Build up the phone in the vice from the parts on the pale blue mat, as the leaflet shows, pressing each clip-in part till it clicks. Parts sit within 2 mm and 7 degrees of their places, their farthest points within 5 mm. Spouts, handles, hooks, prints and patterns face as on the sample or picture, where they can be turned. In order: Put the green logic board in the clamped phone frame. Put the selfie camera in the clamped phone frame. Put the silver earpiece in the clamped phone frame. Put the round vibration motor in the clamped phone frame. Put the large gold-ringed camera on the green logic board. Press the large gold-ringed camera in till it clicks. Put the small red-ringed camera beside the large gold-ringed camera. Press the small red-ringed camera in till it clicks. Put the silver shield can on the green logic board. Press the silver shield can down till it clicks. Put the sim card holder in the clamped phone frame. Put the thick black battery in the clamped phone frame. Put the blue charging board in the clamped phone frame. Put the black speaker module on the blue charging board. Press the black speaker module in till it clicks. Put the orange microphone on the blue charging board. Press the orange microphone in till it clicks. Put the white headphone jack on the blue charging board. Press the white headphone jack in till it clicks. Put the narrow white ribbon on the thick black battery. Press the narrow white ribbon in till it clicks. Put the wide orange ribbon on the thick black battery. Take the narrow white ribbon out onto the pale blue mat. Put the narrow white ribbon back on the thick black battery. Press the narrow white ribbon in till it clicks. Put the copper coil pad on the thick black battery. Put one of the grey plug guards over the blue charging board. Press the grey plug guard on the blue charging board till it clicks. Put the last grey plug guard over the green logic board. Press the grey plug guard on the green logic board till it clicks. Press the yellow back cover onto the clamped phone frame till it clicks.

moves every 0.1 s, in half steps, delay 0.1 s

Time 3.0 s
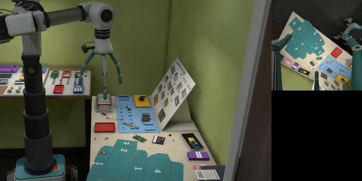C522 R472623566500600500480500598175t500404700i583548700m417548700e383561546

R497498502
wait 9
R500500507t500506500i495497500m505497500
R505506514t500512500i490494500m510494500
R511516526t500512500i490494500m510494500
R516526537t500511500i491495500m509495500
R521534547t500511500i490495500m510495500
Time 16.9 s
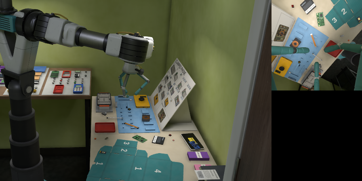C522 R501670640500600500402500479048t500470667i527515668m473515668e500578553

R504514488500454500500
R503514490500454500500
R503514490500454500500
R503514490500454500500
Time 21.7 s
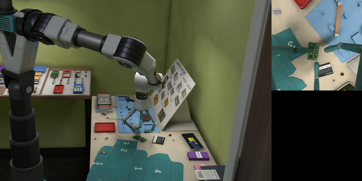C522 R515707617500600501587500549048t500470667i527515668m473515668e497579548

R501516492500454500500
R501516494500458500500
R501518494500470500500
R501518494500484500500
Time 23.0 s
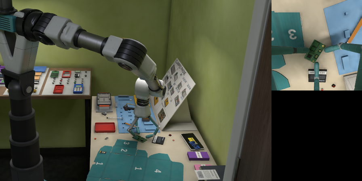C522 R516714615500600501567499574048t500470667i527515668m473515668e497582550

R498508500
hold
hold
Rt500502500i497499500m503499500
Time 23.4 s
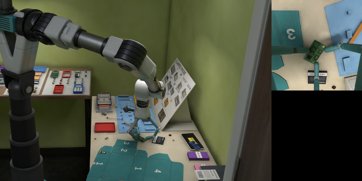C522 R516716615501600501567499575047t500470667i527515667m474515667e497583550

Rt500504500i495498500m504498500
Rt500504500
R494498501t500504501i496498501m504498501
Rt500499501i496498501m504498501
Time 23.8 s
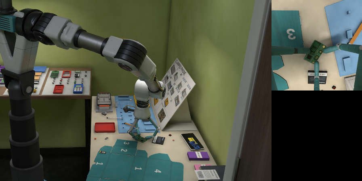C522 R516716615500600501567499575039t500474667i522513667m477513667e497583550

Ri496498500m504498500
R496500499t500502499i498499499m502499499
Rt500506497i495497497m505498497
Rt500506498
hold
Rt500504499
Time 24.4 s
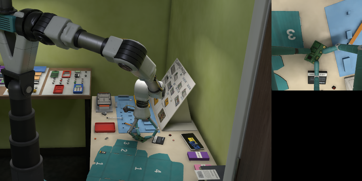C522 R516716615500600501567499575037t500475667i521512667m479512667e497583550

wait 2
R496488499
R496476501498502500500
R492458513500514500500
R484450526500528500500
R473454543500538500500
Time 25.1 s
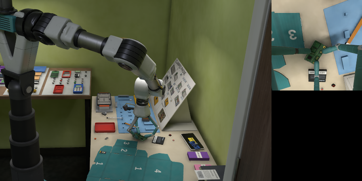C522 R515711616500600500570500571037t500475667i521512667m479512667e497581549

R465466557500544500500
R459478569500546500500
R459484573500546500500
R459488573500546500500
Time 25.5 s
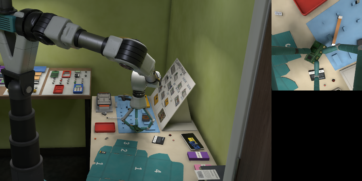C522 R510706626500600500587499550037t500475667i521512667m479512667e499584553

R457490572500546500500
R459490573500546500500
R459488573500546500500
R457488572500546500500
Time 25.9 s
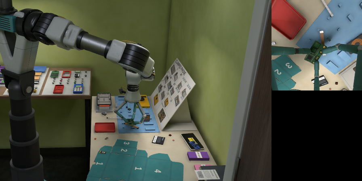C522 R503704639500600500597500523037t500475667i521512667m479512667e502590562

R457488572500548500500
R457490572500548500500
R459490571500546500500e510526556
R459488571500546500500
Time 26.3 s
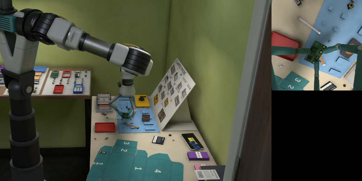C522 R495703652500600500600500494037t500475667i521512667m479512667e504596572

R459488571500546500500
R457488572502546500500
R459490573502546498500
R459488571500548498500
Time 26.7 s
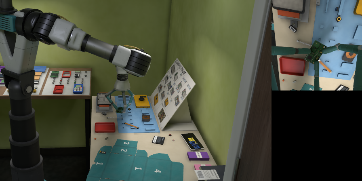C522 R488701665500600500594500466037t500475667i521512667m479512667e504602584

R459488573500548500500
R457488572500546500500
R459490571500546500500
R459490571500546498500
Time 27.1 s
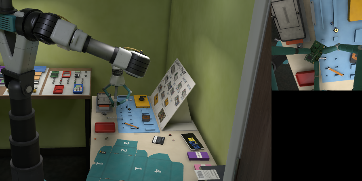C522 R481700679500600500580500440037t500475667i521512667m479512667e503607597

R459488573502546498500
R457488572502546500500t500505497i495498498m505497498
R459488573502546500500
R459488571500546500500
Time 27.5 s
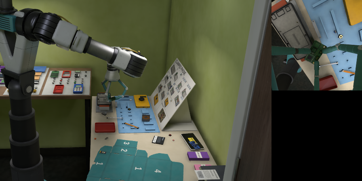C522 R474698692500600500559500420037t500475667i521513667m478512667e500612610

R459490571500546500500
R457492570500546500500
R457496570500546498500t500503499i497498499m503498499
R462506567500546498500
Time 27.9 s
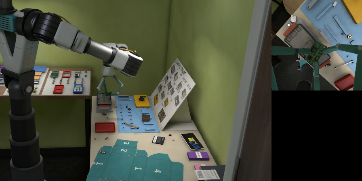C522 R467697705500600500534500406037t500475667i521513667m478512667e496615623

R467518558502542498500
R478526537502530500500
R487528516502516500500
R493518503
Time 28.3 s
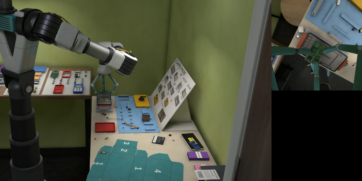C522 R462700714500600500511500401037t500475667i521513667m478512667e491619630

R496508499
hold
hold
hold
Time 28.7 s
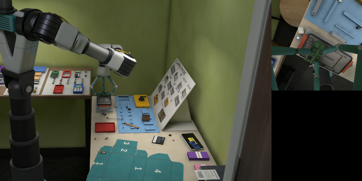C522 R462702714500600501510501400037t500475667i521513667m478512667e491620630

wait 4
R498498502498500500500
R499500504
R499502504496500497500
R499502504
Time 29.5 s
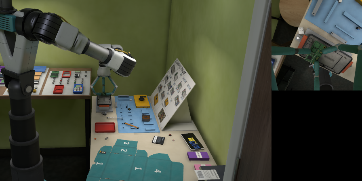C522 R462703715501600499510499400037t500475667i521513667m478512667e490620631

hold
hold
hold
R498500500
R498504500
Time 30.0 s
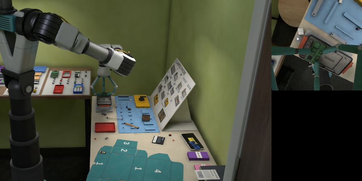C522 R463703715501600499510499400037t500475667i521513667m478512667e490619632

R498508500
R496508499
R498508500
R498506500
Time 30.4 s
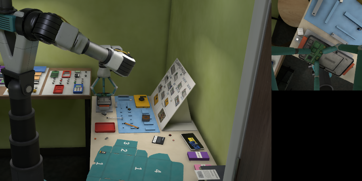C522 R462705715501600499510499400037t500475667i521513667m478512668e489620632

hold
hold
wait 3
R498500500t500502500i497497498m504498498
hold
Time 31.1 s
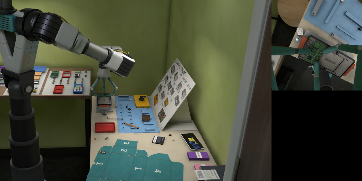C522 R463705715501600499510499400037t500475667i521513667m478512667e489620632

hold
Ri497498499m503498499
Rt500501500i499499500m501499500
Rt500499500i501500500m499500500
Rt500498500i501501500m499501500
Rt500497500i502501500m498501500
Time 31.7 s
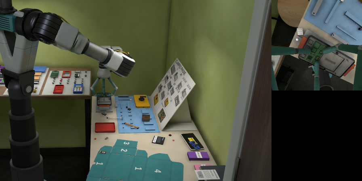C522 R463705715501600499510499400037t500475667i521512667m478512667e489620632

R498498500t500496500i503502500m497502500
Rt500495503i504503500m496503500
Rt500495503i504503500m496503500
Rt500494504i503502500m497502501
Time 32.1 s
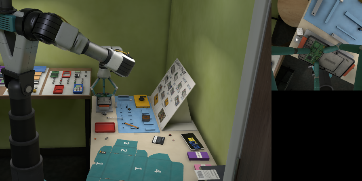C522 R463705715501600499510499400044t500473667i525515667m475515667e489620632

Ri501500500m499500500
Rt500493503
Rt500493504i499499500
Rt500493504m501500500
Rt500492504
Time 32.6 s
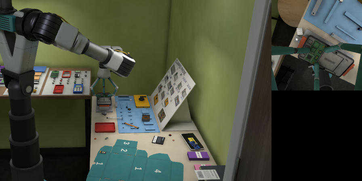C522 R463705715501600499510499400046t500472668i526515667m474515667e489620632

hold
Rt500491503
hold
R498498502
R497492504t500491504
R497482504t500491504
R497474504
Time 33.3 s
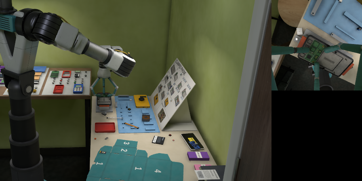C522 R463704715501600499510499401051t500464672i526515667m474515667e490620632

R496472499t500504497i501500501m500500501
R496478497t500506496
R496486499
hold
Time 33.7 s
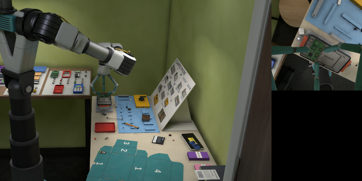C522 R463700715501600499510499400049t500469669i526515668m474515668e490618632

R498496500
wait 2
Rt500506499i495497499m504497499
Rt500511499i490495499m509494499
Rt500506496i492496496m507496496
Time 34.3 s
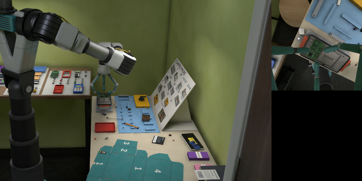C522 R463700715501600499510499400037t500475668i522512668m478512667e490618632

Rt500501500i499500500m501500500
Rt500503501i499499501m502499501
Rt500510496i489493496m511494496
Rt500501500i499499500m501499500
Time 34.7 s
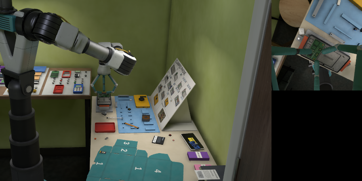C522 R463700715501600499510499400023t500482666i515509666m485509666e490618632

Rt500504499i496498499m504498499
Rt500497503i505503503m496502503
Rm498501502
hold
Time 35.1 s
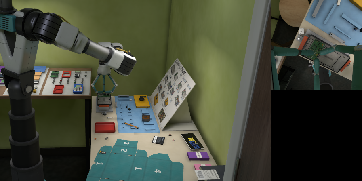C522 R463700715501600499510499400024t500482667i516509667m484509667e490618632

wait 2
R498492500
R498486500
R498474500
R498468498
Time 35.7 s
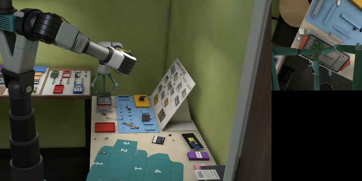C522 R463699715501600499510499401026t500481667i517510667m484509667e491618632

R498470498
R498476498
hold
hold
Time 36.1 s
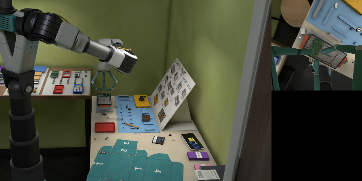C522 R463694715501600499510499400026t500481667i517510667m484509667e492616632

hold
Ri491495505m509495505
hold
Ri491495505m509495505
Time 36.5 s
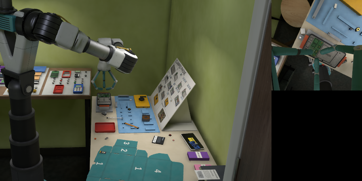C522 R463694715501600499510499400016t500481667i511506672m490506672e492616632

Ri490494504m510494504
Ri490494504m510494504
Ri490494503m510494503
Ri493497504m507498504
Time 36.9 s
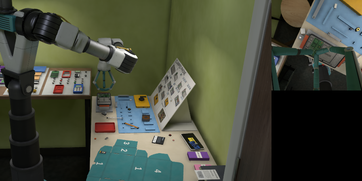C522 R463694715501600499510499400006t500481667i505500679m496500680e492616632

Ri495500505m504500505
Ri497501506m502502506
Ri500502506m500503506
Ri502503506m498504506
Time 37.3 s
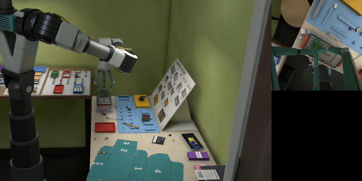C522 R463694715501600499510499400007t500481667i505502689m495502689e492616632

Ri504504506m496504506
Ri506504506m494504506
Ri507504506m493504506
Ri506503504
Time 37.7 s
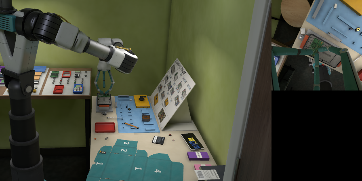C522 R463694715501600499510499400019t500481667i512507697m488507697e492616632

Rm497502502
Ri501501501
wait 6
R496488499
R498478500500502500500
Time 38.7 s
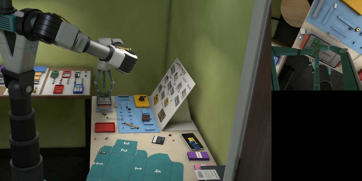C522 R463694715501600499510499400023t500481667i515509699m485509699e492616632

R507468495506514501500
R516466488512528500500
R525474480516538500500
R532484476516540498500
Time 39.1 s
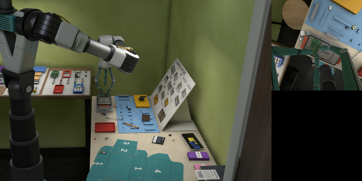C522 R466688714501600505496505400023t500481667i515509699m485509699e495614626

R534494475516542498500
R534500477517542496500
R534504475517544494500
R534506475517544494500
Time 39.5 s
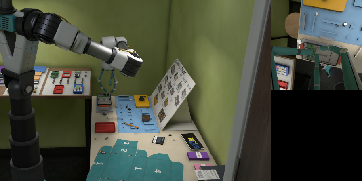C522 R473688710506599514470515406023t500481667i515509699m485509699e498615616

R534506475517542492500
R532506476517542492500
R532508476516542490500
R532508478516542490500
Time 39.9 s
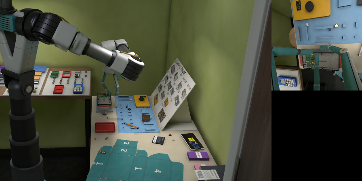C522 R480690706515596522447527419023t500481667i515509699m485509699e499616607

R532508478514544488500
R532508478514544488500
R530508478512544486500
R532510478512542486500
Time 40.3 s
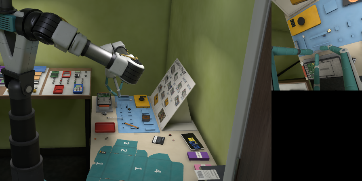C522 R487692702528593524430537439023t500481667i515509699m485509699e498618602

R529514482510542485500
R529518482508542485500
R524522485509542483500e488520512
R522528485507544483500
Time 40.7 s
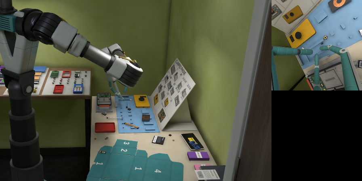C522 R494695699542588521421547461023t500481667i515509699m485509699e497621602

R516532490507544481500
R509536493505542482500e478528537
R502534498504530486500e487516534
R500528500501516492500e494502523
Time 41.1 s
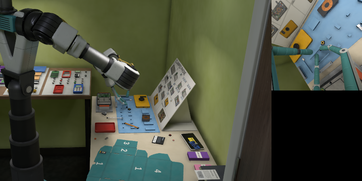C522 R497701697555583511419556483023t500481667i515509699m485509699e493626608

R498518500501506496500e499498510
hold
hold
R498496500
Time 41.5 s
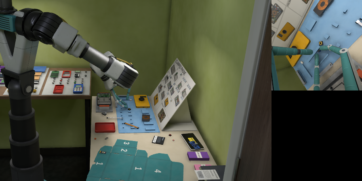C522 R497703697557582510419558486023t500481667i515509699m485509699e493626610

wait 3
R498502500500502500500
R498508502500504500500e503494509
R498512502500506500500e504492513
R498510502e506490513
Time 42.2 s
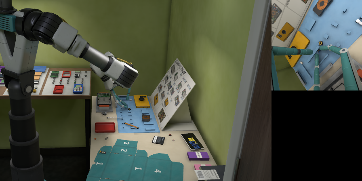C522 R497705697557582509419558487023t500481667i515509699m485509699e493625611

R498506500500504500500e503494507
hold
hold
hold
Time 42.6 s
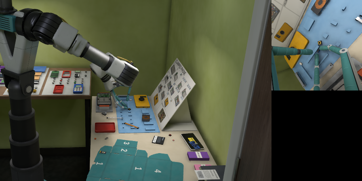C522 R497706697557582508419557489023t500481667i515508699m485508699e493624613

R498500500
R498502500i501500500
Ri502500501m500500501
Ri502501501
Ri502502502m499501502
Ri501504502m498502502
Ri501505502m497503502
Ri493500501m504499501
Ri488498500m509496500
Ri483496499m513494499
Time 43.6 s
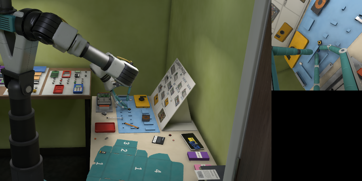C522 R497706697557582508419557489020t500481667i513507701m487507701e493624613

Ri485496497m513494498
Ri487497496m512496496
Ri489498494m512498494
Ri493501494m509502494
